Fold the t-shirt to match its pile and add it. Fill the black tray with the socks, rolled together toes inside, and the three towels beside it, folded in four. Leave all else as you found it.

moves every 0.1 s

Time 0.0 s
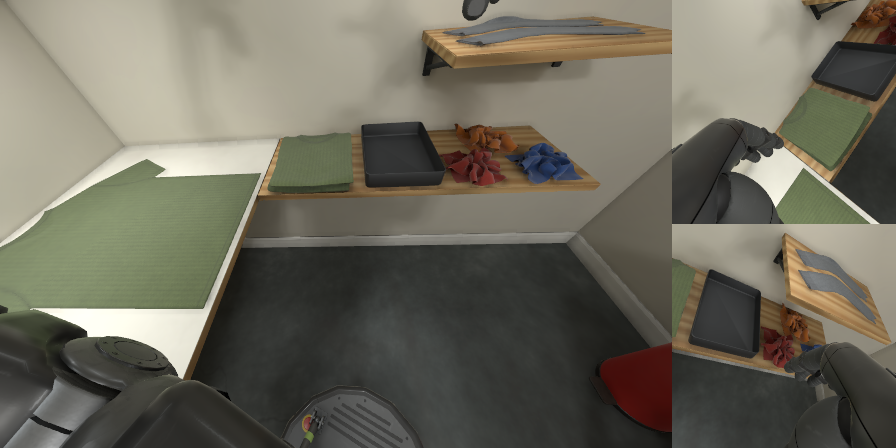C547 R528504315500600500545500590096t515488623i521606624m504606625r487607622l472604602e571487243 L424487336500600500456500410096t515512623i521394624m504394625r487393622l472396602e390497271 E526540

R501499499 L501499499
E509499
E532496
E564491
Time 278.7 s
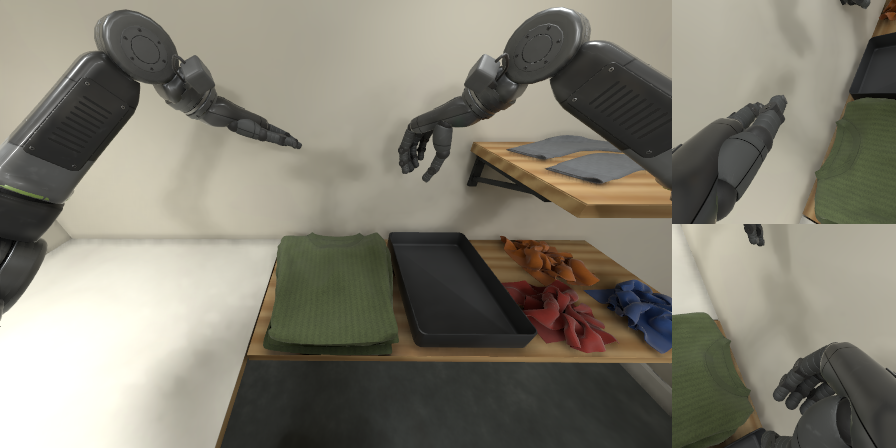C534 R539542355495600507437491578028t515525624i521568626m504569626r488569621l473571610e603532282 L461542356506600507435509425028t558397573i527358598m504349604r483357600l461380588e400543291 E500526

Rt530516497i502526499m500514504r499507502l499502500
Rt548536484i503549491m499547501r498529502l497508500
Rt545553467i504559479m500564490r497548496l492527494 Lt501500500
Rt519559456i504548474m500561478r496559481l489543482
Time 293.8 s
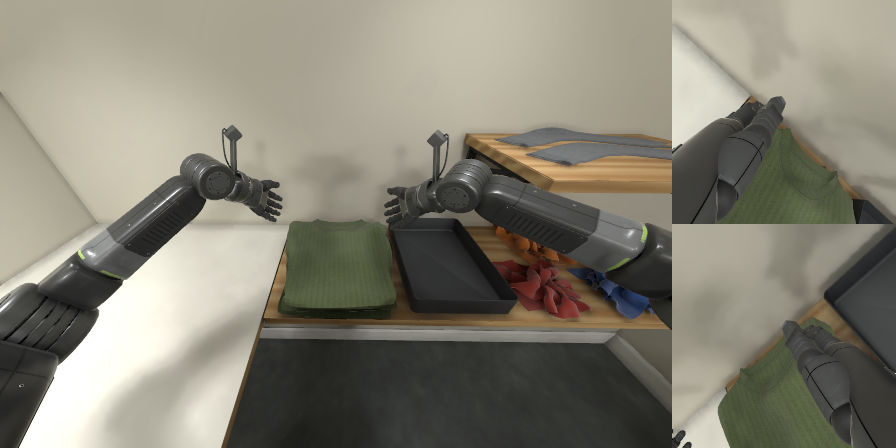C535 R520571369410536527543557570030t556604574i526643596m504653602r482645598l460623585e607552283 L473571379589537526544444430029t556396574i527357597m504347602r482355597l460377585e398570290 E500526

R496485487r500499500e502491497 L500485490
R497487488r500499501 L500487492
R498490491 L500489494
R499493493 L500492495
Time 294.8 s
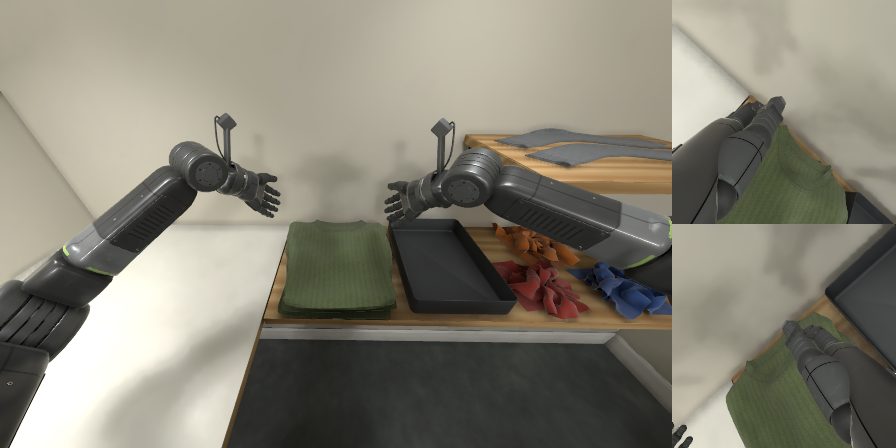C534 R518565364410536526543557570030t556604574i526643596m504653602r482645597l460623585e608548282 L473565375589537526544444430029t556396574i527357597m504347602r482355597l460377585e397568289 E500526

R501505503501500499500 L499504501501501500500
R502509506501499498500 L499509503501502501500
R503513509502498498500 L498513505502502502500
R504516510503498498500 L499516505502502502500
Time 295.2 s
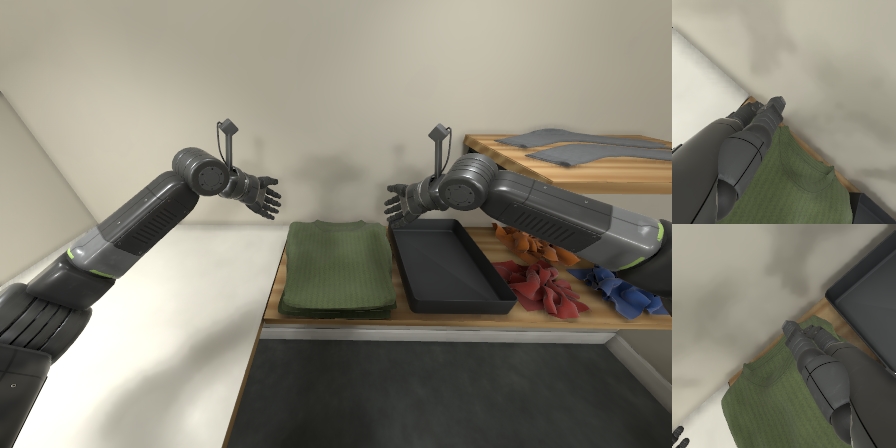C534 R519568366411537526543555571030t556604574i526643596m504653602r482645597l460623585e608550283 L473568376589538525543445428029t556396574i527357597m504347602r482355597l460377585e397570289 E500526

R505518511503499498500 L498518506503502502500
R504517511502499498500 L498517506503502502500
R504517511502498497500 L498517506502502502500
R504517511503498497500 L499517506502502502500
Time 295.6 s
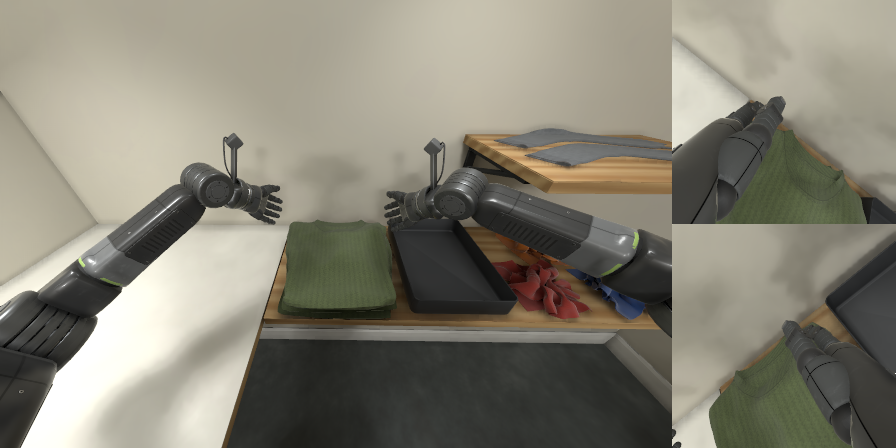C534 R521576371411539525543551574030t556604574i526643596m504653602r482645597l460623585e607554284 L472576379589540523543449425029t556396574i527357597m504347602r482355597l460377585e397573289 E500526

R505517511503498497500e496505504 L499518506502502502500
R504518511502499498500 L499517505503502502500
R504517511502499498500 L498517505503502502500
R504517511502499498500 L498517506502502502500e502504500
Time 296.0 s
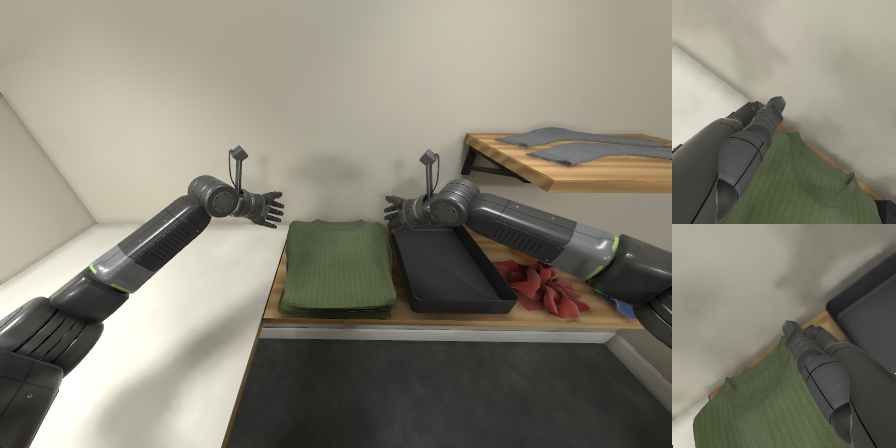C535 R523583376412541524543548577030t556604574i526643596m504653602r482645597l460623585e605556285 L471583381588542522542453422029t556396574i527357597m504347602r482355597l460377585e398577288 E500526

R503517511502499498500 L499518506502502502500
R502518510501499498500 L501518506
R500519509 L502519506
R500519508 L502518506
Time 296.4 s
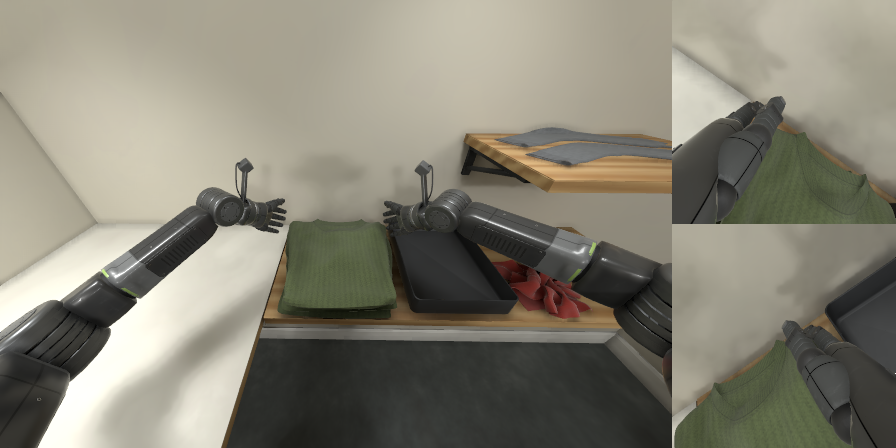C535 R523591380413543523543545578030t556604574i526643596m504653602r482645597l460623585e603560286 L472591384588543521541455421029t556396574i527357597m504347602r482355597l460377585e400579288 E500526

R500516507 L502516505
R500512506 L502513504
R500509504 L502510502
R500506502 L501506501
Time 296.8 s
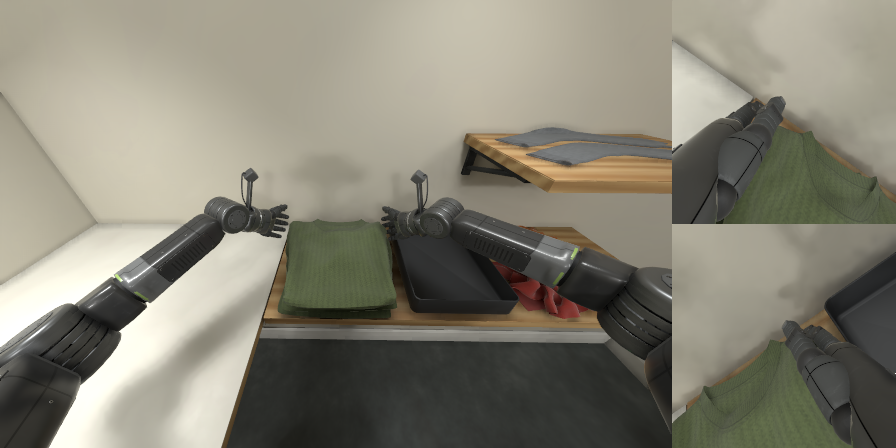C535 R523596383413543523543545578030t556604574i526643596m504653602r482645597l460622585e601563288 L472597386588543521541455421029t556396574i527357597m504347602r482355597l460377585e402581289 E500526

hold
R500500499
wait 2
Rl499501499
R499499499 L502498499
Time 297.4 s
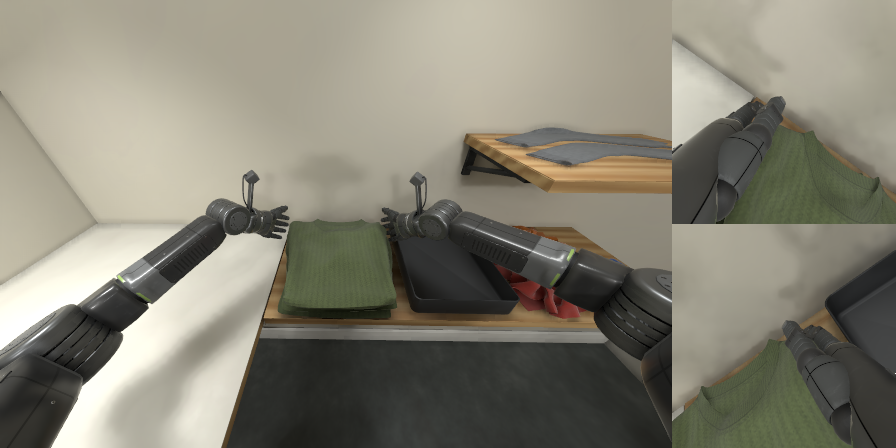C535 R523597383413543523543545578030t556604574i526643596m504653602r482645597l460623585e600563288 L473597387588543521541455421029t556396574i527357597m504347602r482355597l460377585e402582289 E500526

R498499499 L504498499
R496499499 L506499499
R495498499 L506499499
R495498499l501499501 L506499499
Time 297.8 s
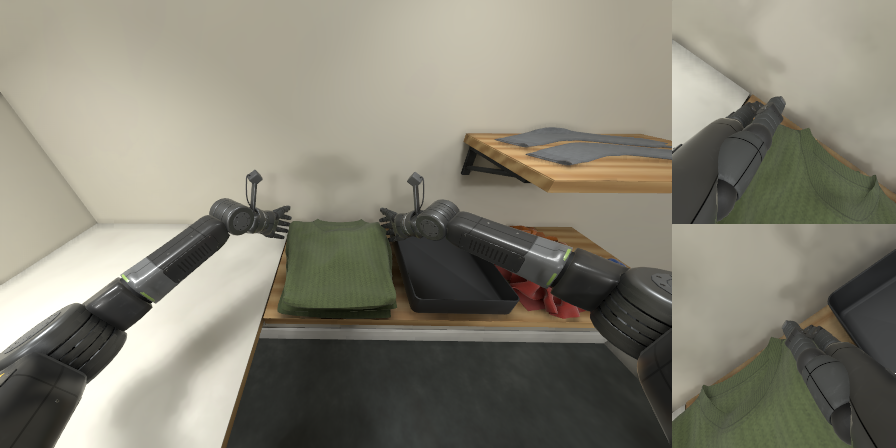C535 R522598383413543523543545578030t556604574i526643596m504653602r482645597l460623584e600564288 L475597387588543521541455421029t556396574i527357597m504347602r482355597l460377585e403582289 E500526

R495498499e496497502 L506498499
R495499499 L506498499
R495499499 L506498499
R495500498 L506500499
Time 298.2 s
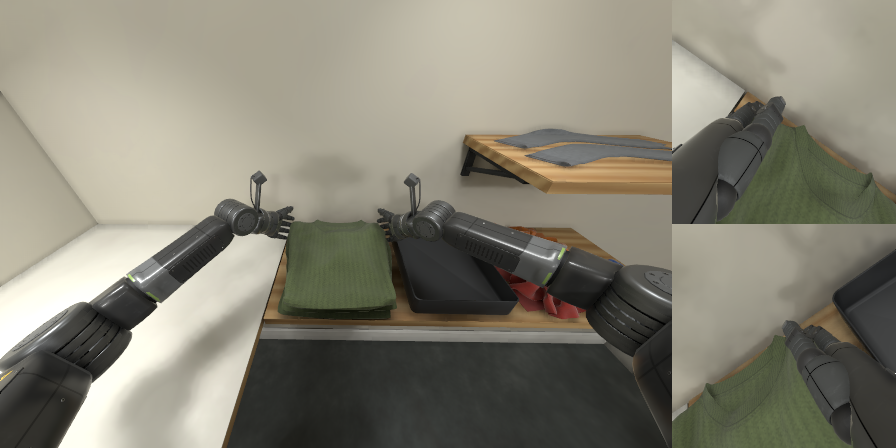C534 R520598384413543523543545578030t556604574i526643596m504653602r482645597l460622585e599563289 L477598387588543521541455421029t556396574i527357597m504347602r482355597l460377585e404582290 E500526

R494499499 L506499499
R494498499 L506499499
R494498499 L506498499
R494499498 L507499499
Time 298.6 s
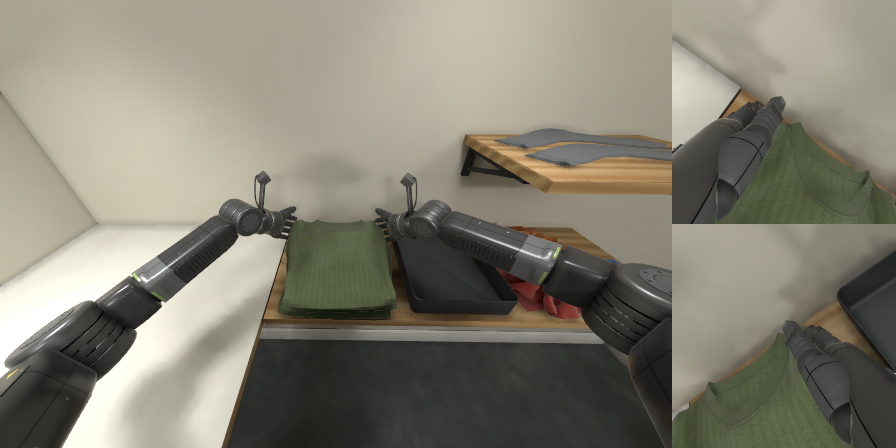C534 R518598384413543524544545578030t556604574i526643596m505654601r482646596l460623585e597563290 L479598387588543521541455421029t556396574i527357597m504347602r482354596l460377585e406582291 E500526

R493499498 L507499499
R493499498r501497503l499500500 L507499499r501502503
R492499499m499499501r501496504 L508499499r501503504
R492499499r501495506 L509499499r501505506
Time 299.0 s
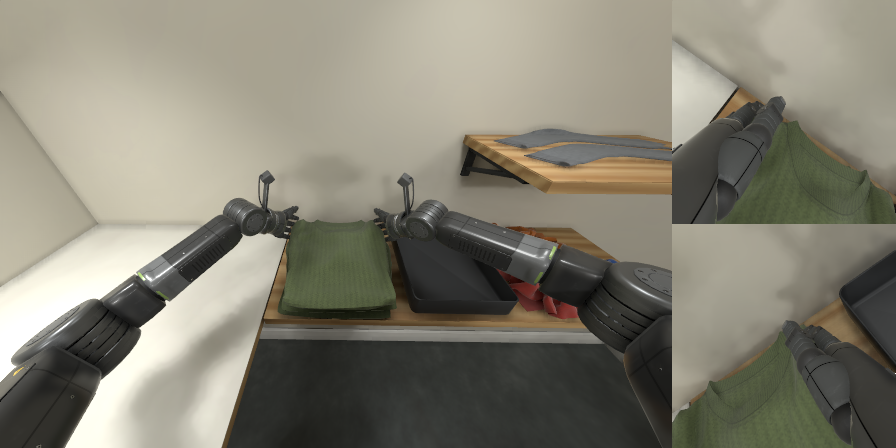C534 R517598384414544524545544578030t556604574i526643596m505654601r481648593l459624584e596563291 L481598387587544522543455421029t556396574i527357597m504346602r481351592l460377585e407582292 E500526

R491499498r502495507 L509500498r502506508
R490500498m499499501r502494508l501498502 L510500498r502507509
R500499499500500500500r502493509l502498503 L499499499500500500500r503509511
R502499499500499502500r502491510l502497504 L498500499500501499500r503509511
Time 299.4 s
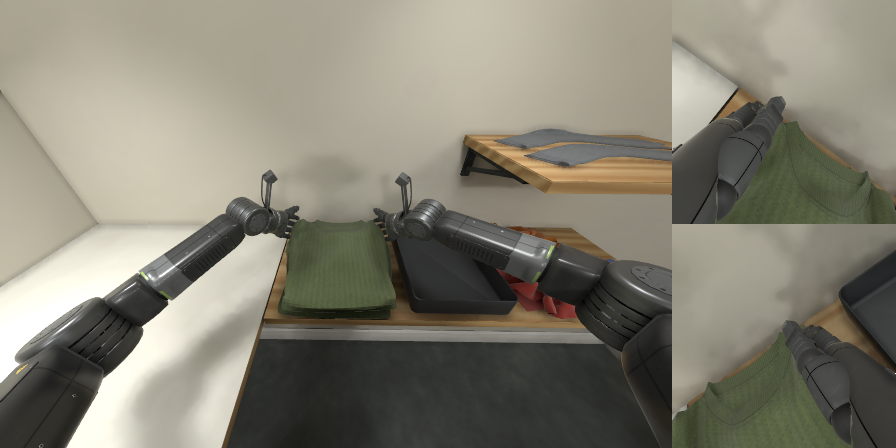C534 R517598384415546526547544577030t556604574i526643596m504653602r482647596l460623584e596563291 L481598388586545524545456422029t556396574i527357597m504346602r482353595l460377585e408582292 E500526

Rr502491509l502497504 L499500499r503510511l500501501
Rr502493507 Lr502508509
Rm501500500 Lr501509509
hold
Rr500493507l500500501
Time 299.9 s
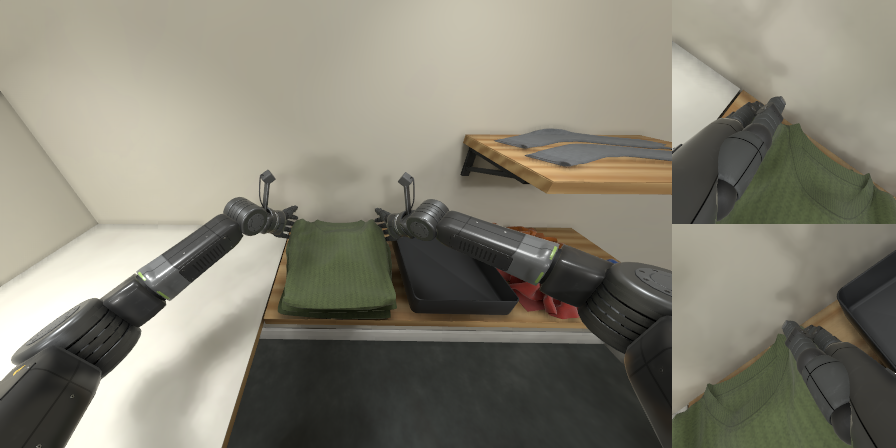C534 R518598384414544525546544577029t556604574i526643596m505653602r483645597l461622586e597563291 L480598388586545524544456422029t556396574i527357597m504346602r483355597l460377585e407582292 E500526

hold
R496499497500498502500 L504500497500502497500
Rl499500500 L504499497
R495498497 L505498497
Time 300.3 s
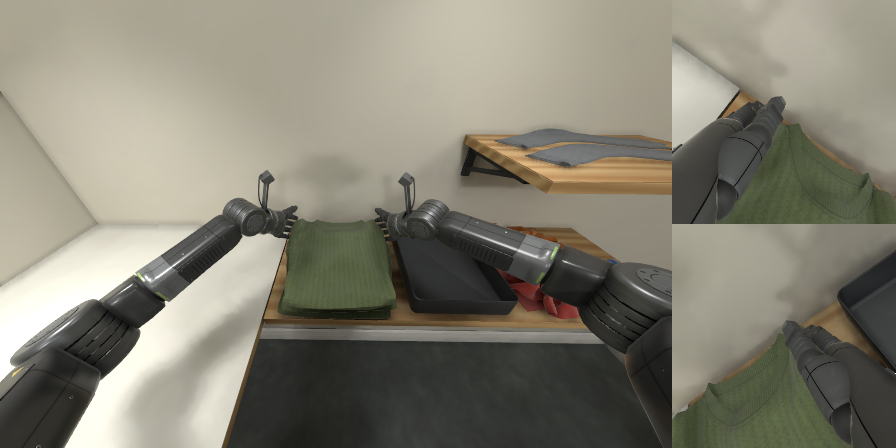C534 R518598384414544525545544578029t556604574i526643596m505653602r483645597l460623586e597563290 L480598387587544523544456421029t556396574i527357597m504346602r483355597l460377585e407582291 E500526

R495496498r500493508l500500499 L505497498
R495495498 L506496498499502498500r500508509
R495495498 L506495498
R495496498l500499500 L506495498
